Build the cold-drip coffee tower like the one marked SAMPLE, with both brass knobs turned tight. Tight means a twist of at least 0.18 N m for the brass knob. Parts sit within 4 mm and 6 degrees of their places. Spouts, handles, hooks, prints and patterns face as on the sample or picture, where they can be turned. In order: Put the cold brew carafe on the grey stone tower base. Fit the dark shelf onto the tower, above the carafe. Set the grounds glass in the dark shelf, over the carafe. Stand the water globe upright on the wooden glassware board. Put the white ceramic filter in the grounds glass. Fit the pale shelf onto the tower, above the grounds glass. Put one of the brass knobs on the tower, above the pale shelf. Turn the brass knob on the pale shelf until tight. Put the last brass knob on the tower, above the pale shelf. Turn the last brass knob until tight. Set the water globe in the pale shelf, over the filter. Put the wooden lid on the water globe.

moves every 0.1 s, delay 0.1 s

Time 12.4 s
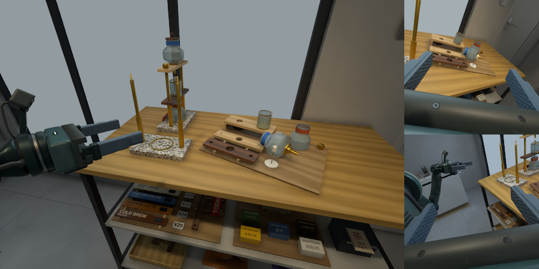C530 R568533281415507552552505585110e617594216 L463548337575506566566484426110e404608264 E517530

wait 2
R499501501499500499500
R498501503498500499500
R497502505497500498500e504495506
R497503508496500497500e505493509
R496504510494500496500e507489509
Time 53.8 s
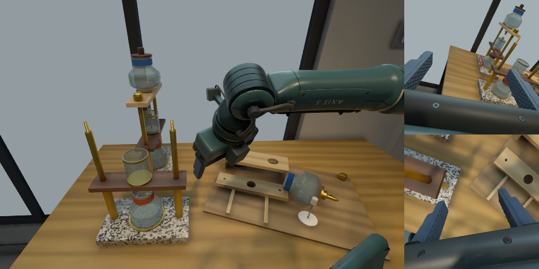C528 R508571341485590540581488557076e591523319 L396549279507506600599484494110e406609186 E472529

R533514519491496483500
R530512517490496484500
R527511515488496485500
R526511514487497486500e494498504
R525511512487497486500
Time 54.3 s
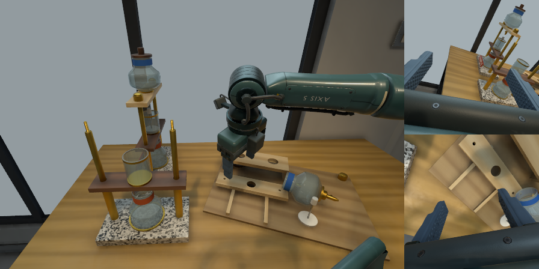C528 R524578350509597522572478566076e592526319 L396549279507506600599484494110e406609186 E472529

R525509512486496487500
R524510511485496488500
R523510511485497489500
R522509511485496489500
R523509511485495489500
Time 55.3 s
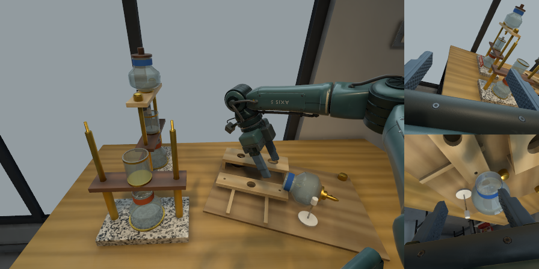C528 R551589363548584475553496585076e581529327 L396549279507506600599484494110e406609186 E472529

R524516509496498498500
R514511505
R505504502
hold
hold
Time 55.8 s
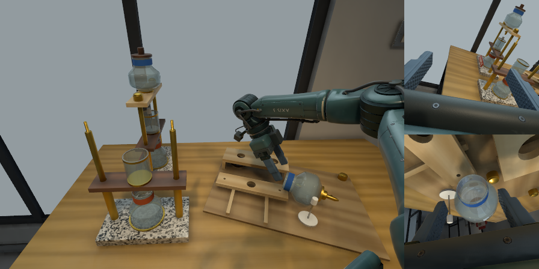C528 R559594366551581471550499587076e580531328 L396549279507506600599484494110e406609186 E472529

R505508498500501499500
R509516496501502499500
R512519494
R511518494
R509514495
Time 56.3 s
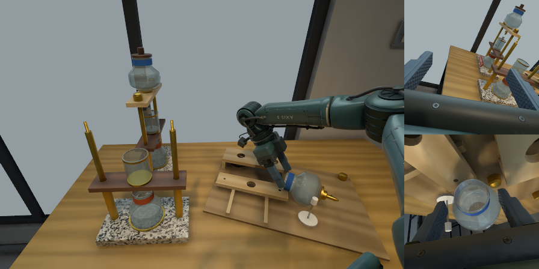C528 R563600364551581471552498586076e583533327 L396549279507506600599484494110e406609186 E472529

R506510497
hold
hold
hold
R500500500500500500460
R500500500500500500460
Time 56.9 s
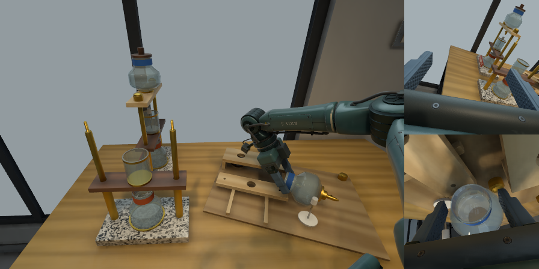C528 R565604363551581471552498586076e585535326 L396549279507506600599484494110e406609186 E472529

R500500500500500500460
R500500500500500500460
R500500500500500500460
R500500500500500500490
R500500500500500500490
R500500500500500500490
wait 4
R499486502501501501500
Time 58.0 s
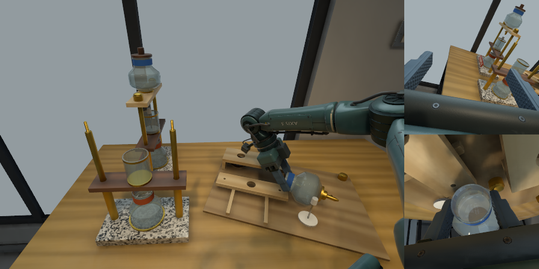C528 R565604363551581471552498586054e585535326 L396549279507506600599484494110e406609186 E472529

R499474504502502503500
R497472505504505507500
R496479505507509510500
R496484506509511512500
R496486507510510512500
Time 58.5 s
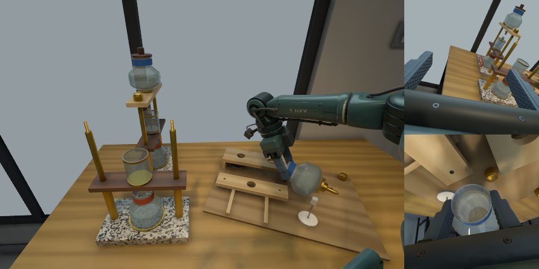C528 R564594365541587473558498581054e589533323 L396549279507506600599484494110e406609186 E472529

R496487508510510512500
R496487507510511512500
R496487508511511512500
R496487508512510511500
R496487509512510510500
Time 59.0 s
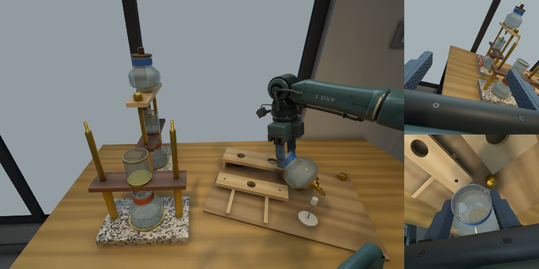C528 R562587369515598485573499568054e599534316 L396549279507506600599484494110e406609186 E472529

R496487509512510509500
R497487509512510509500
R497488509513511509500
R498488510514511509500
R498487510514511508500
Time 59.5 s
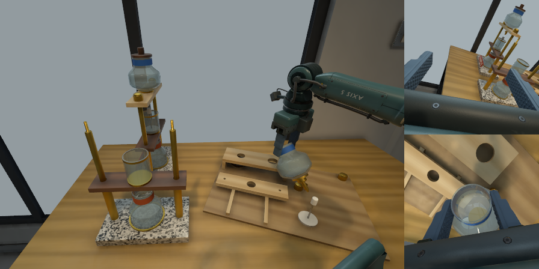C528 R560582373498600504584499555054e606537310 L396549279507506600599484494110e406609186 E472529

R499487510514510507500
R499487510514510507500
R499487511515510507500
R500488512515511506500
R500489511514510504500
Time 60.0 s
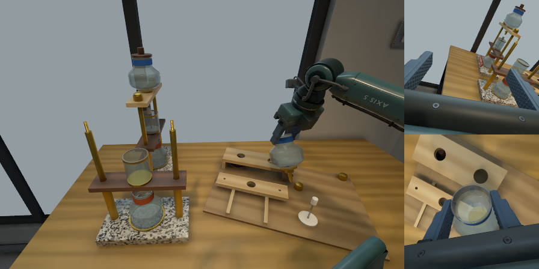C528 R560575379487593535593500536054e612542303 L396549279507506600599484494110e406609186 E472529

R501490510513509504500
R501492509510507503500
R501495507508506502500
R500495506508505502500
R501496505508505502500
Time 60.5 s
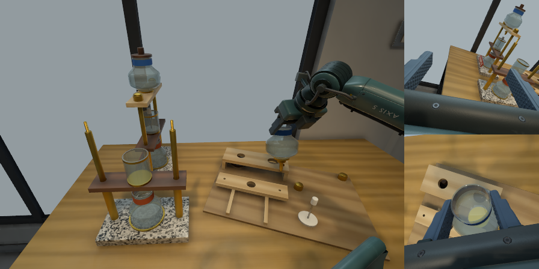C528 R560570384488582555598500521054e614545299 L396549279507506600599484494110e406609186 E472529

R502496505507505501500
R501497505507505501500
R500497506507505501500
R501497505507504501500
R501497505507504501500
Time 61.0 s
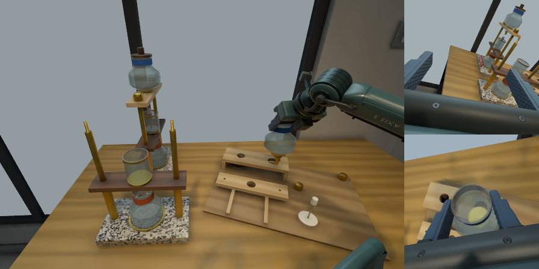C528 R560568387492574567599500512054e615546298 L396549279507506600599484494110e406609186 E472529

R501499505507505501500
R501502507506504500500
R502503508505503500500
R501502505503502500500
hold
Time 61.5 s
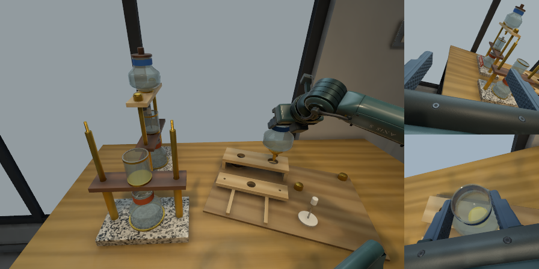C528 R561569391496565576600500505054e616547297 L396549279507506600599484494110e406609186 E472529

hold
hold
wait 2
R501499500
hold
hold
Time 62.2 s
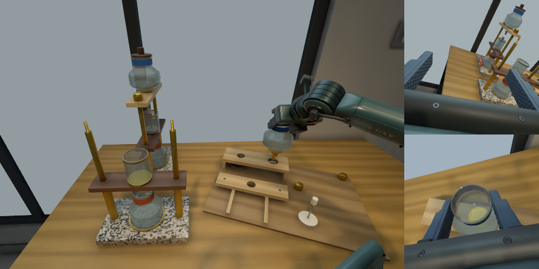C528 R561569391497565576600500504054e616547297 L396549279507506600599484494110e406609186 E472529

hold
R501503500501500500500
R501508499
R500513499
R499515500
R500518500
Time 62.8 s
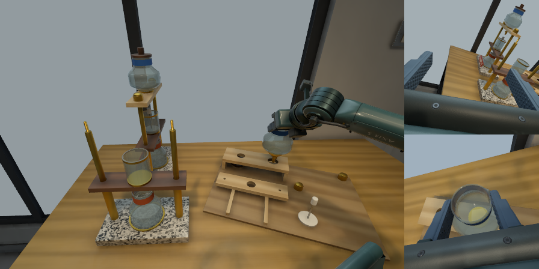C528 R561573391497564577600500504054e616547296 L396549279507506600599484494110e406609186 E472529

R500519500
R500517499
R500511499
R500505500
hold
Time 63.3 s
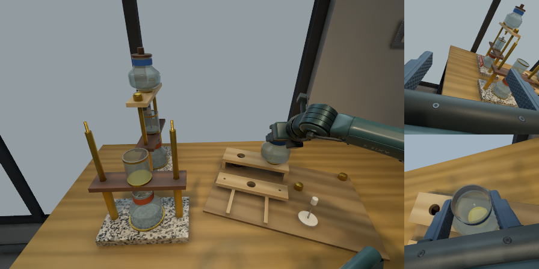C528 R561581391497564577600500504054e616548296 L396549279507506600599484494110e406609186 E472529

hold
R500502500500500500512
hold
hold
hold
hold
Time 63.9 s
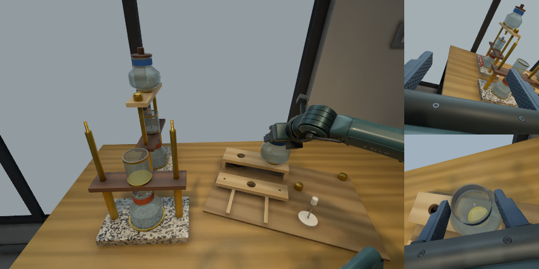C528 R561581391497564577600500504066e616548296 L396549279507506600599484494110e406609186 E472529

hold
R501490493
R501481486
R502478480
R503483475498499500500
R506491465493496499500
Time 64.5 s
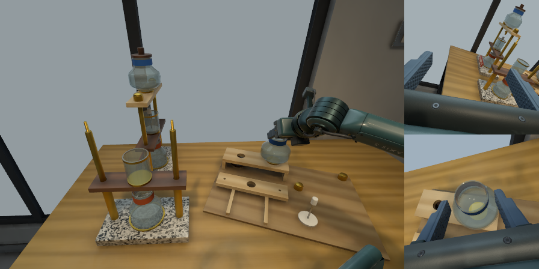C528 R562575385497564577600500504066e618549292 L396549279507506600599484494110e406609186 E472529

R508499457489494499471
R509507451486493499500e508516472
R510511448484492498500e506518473
R511512446483491497500e505517473
R511512446483491497500e504514473
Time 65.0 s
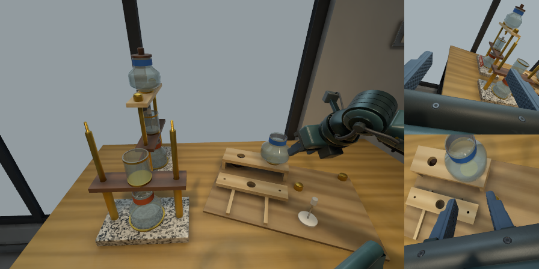C528 R567576360491579560599500516038e622557279 L396549279507506600599484494110e406609186 E472529

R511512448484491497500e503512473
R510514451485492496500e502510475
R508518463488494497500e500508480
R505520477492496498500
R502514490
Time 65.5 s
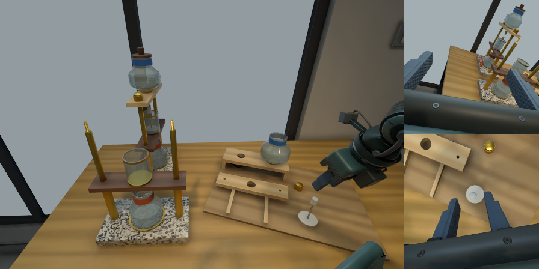C528 R572583337489592538596500529037e624563266 L396549279507506600599484494110e406609186 E472529

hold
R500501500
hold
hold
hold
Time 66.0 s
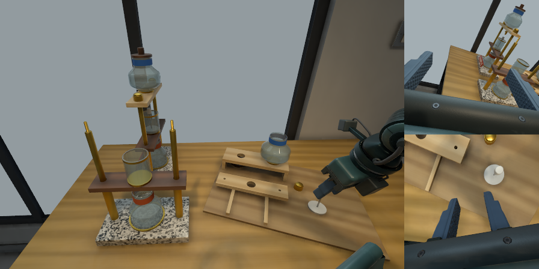C528 R572586336489593536595500530037e624564263 L396549279507506600599484494110e406609186 E472529

R509500507
R518501515
R523506522
R522512525e500500504
R513520521e500500504
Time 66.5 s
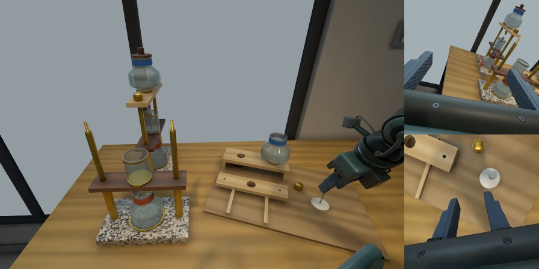C528 R579588342489593536595500530037e624563263 L396549279507506600599484494110e406609186 E472529

R503524515e500499504
R498521509e500499503
R498513505
R499510502499500500463
R500510501
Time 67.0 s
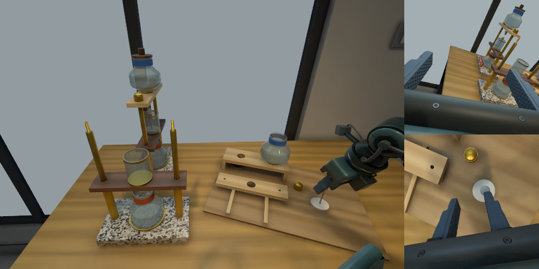C528 R581595349490592537595499530036e624563266 L396549279507506600599484494110e406609187 E472529

hold
hold
hold
hold
hold
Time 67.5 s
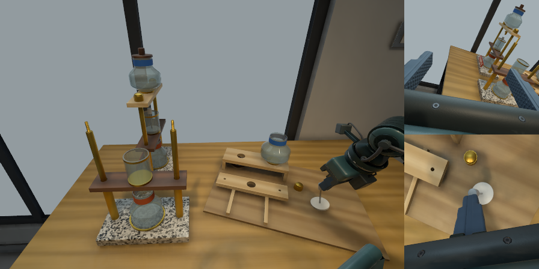C528 R581594350490592538595498530000e624563266 L396549279507506600599484494110e406609187 E472529

hold
R500508498
R500503498
R500499499
R499496499
R499493500
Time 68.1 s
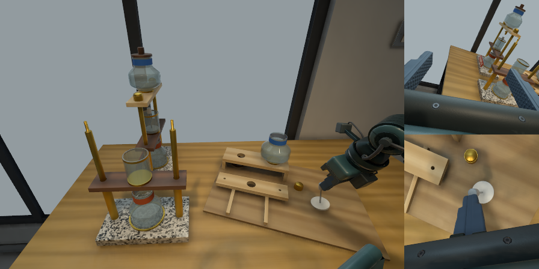C528 R581594349489593536595500530000e624562266 L396549279507506600599484494110e406609186 E472529

R500492500500500500537
R502490500
R505488499
R512489499
R516492500e499505496
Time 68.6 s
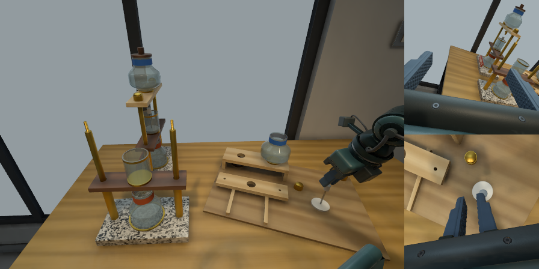C528 R582589348489593536595500530021e624561267 L396548279507506600599484494110e406609186 E472529

R512496500
R505498500
hold
hold
R499509502
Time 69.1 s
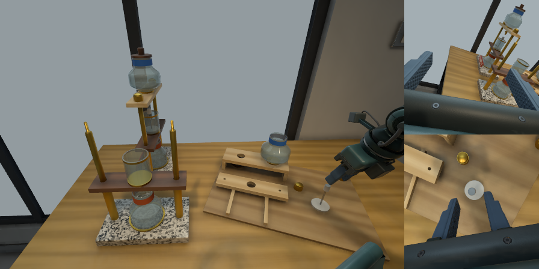C528 R586587348489593536595500530037e624563266 L396549279507506600599484494110e406609186 E472529

R499517505
R498521506
R498519507
R498515506
R499510504
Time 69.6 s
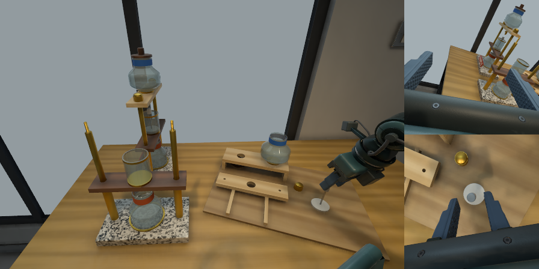C528 R586595351489593536595500530037e624562266 L396549279507506600599484494110e406609186 E472529

R499505501
Re499504501
R500500500
R500500500500500500463
R500500500
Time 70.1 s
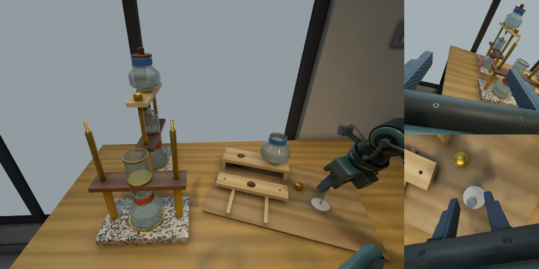C528 R585597352489593536595500530037e624563266 L396549279507506600599484494110e406609186 E472529

hold
hold
hold
hold
hold
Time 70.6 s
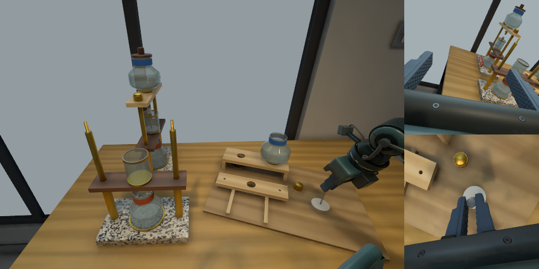C528 R585597352489593536595500530012e624563266 L396549279507506600599484494110e406609186 E472529

hold
R494487501
R487473501
R473465502500499500500
R462465503
R454468505500497500500
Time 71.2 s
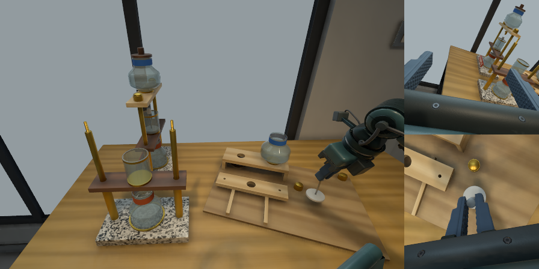C528 R577586352489593536595500531012e623560271 L396549279507506600599484494110e406609186 E472529

R451470505500496500500
R449472504500495500500
R449472504500494500500
R448473505500494500500
R449474505500494501500
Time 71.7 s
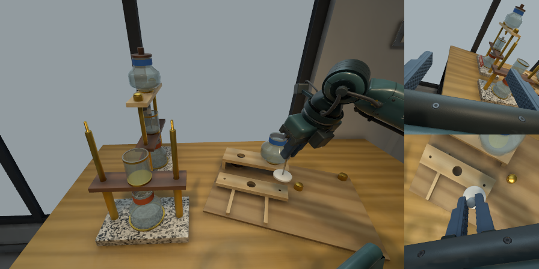C528 R554572354487593535593499537012e618548293 L396549279507506600599484494110e406609186 E472529

R448474504500494501500
R449475504500494500500e470469534
R448476504500493500500
R448475505501493500500
R447477504500494501500
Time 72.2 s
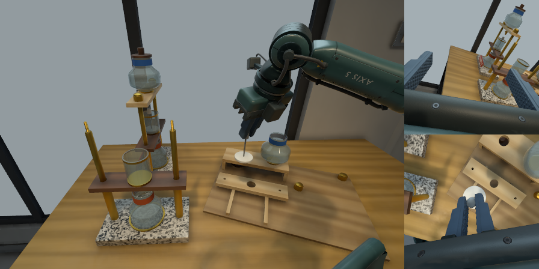C528 R524557357482593533587500549012e602532313 L396549279507506600599484494110e406609186 E472529

R448477503500494501500
R448477502501493500500e458474518
R448477500501493500500e456474514
R447478497500494500500
R446479494500493501500
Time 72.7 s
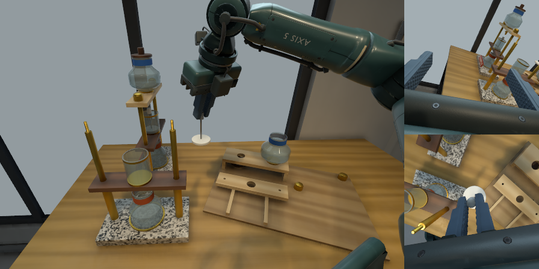C528 R496545358479593531581499558012e580518324 L396549279507506600599484494110e406609186 E472529

R448483487501494501500
R450487480501495501500
R455495472500497500500
R461502467500498500500
R472509471e479492498
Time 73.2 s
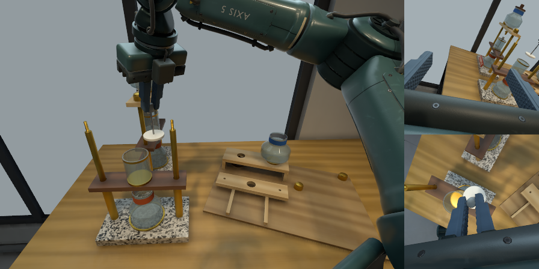C528 R470539347476593529576499565012e557510327 L396549279507506600599484494110e406609186 E472529

R482511479
R492508489
R498504496
hold
hold
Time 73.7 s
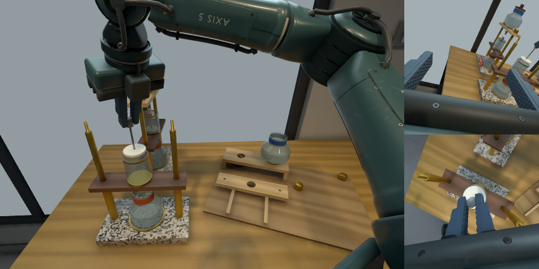C528 R463542340476593529575499566012e550508327 L396549279507506600599484494110e406609186 E472529

R500504501
R500508501499500500500
R500511500
R500514500
R500521500
